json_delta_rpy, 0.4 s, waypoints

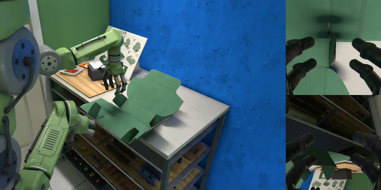R 386 58 867, 49 42 -76, -66 76 0, 52, tips 18 -34 146, 18 35 147, -18 34 147, -18 -34 147. L 627 134 943, 0 0 -100, 2 100 0, 52, tips 18 33 146, 18 -34 147, -18 -34 147, -18 34 147. Base. Camera -6 -597 1459, 66 57 -49, 68 -73 6

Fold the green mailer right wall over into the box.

{"right": {"position": {"x": 21.2, "y": 24.3, "z": -25.6}, "rotation": {"roll": 0.8, "pitch": -0.8, "yaw": 0.0}, "thumb": {"thumb_x": 0.0, "thumb_y": 0.1, "thumb_z": 0.1}, "index": {"index_x": 0.0, "index_y": 0.1, "index_z": 0.0}, "middle": {"middle_x": 0.0, "middle_y": -0.4, "middle_z": -0.1}, "ring": {"ring_x": 0.0, "ring_y": -0.1, "ring_z": 0.0}}, "left": {"position": {"x": 0.5, "y": 0.9, "z": -0.7}, "index": {"index_x": 0.0, "index_y": -0.2, "index_z": -0.4}, "middle": {"middle_x": 0.0, "middle_y": -0.5, "middle_z": 0.2}, "ring": {"ring_x": 0.0, "ring_y": 0.6, "ring_z": -0.1}}, "base": {"forward": 0.0, "left": 0.1, "turn_left": 0.0}}
